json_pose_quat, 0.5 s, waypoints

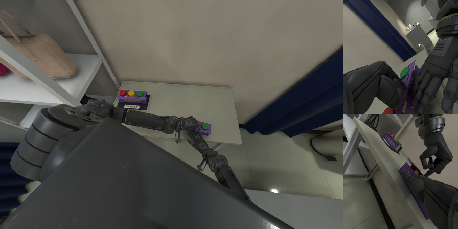R 342 7 765, 14 20 -97, 55 80 24, 25, tips 46 87 62, 22 121 81, 3 129 86, -14 121 82, -33 103 71. L 410 56 844, 27 -22 -94, -72 60 -35, 0, tips 18 -37 68, 15 -38 104, 5 -36 62, -9 -34 56, -19 -33 50. Base. Head 30 61. Camera 109 34 1489, 42 25 -87, 50 -86 0
{"right": {"position": [0.342, 0.007, 0.765], "rotation": [0.038, 0.296, 0.947, 0.117], "gripper": 0.025, "thumb": [0.046, 0.087, 0.062], "index": [0.022, 0.121, 0.081], "middle": [0.003, 0.129, 0.086], "ring": [-0.014, 0.121, 0.082], "little": [-0.033, 0.103, 0.071]}, "left": {"position": [0.410, 0.056, 0.844], "rotation": [0.077, -0.416, 0.892, -0.158], "gripper": 0.000, "thumb": [0.018, -0.037, 0.068], "index": [0.015, -0.038, 0.104], "middle": [0.005, -0.036, 0.062], "ring": [-0.009, -0.034, 0.056], "little": [-0.019, -0.033, 0.050]}, "base": [0.000, 0.000, 0.000], "head": [0.528, 1.059]}

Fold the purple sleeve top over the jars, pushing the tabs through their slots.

{"right": {"position": [0.341, 0.007, 0.765], "ring": [-0.016, 0.123, 0.081], "little": [-0.033, 0.102, 0.072]}, "left": {"position": [0.410, 0.056, 0.842], "thumb": [0.019, -0.038, 0.068], "index": [0.015, -0.039, 0.104], "ring": [-0.009, -0.033, 0.056], "little": [-0.019, -0.033, 0.051]}}
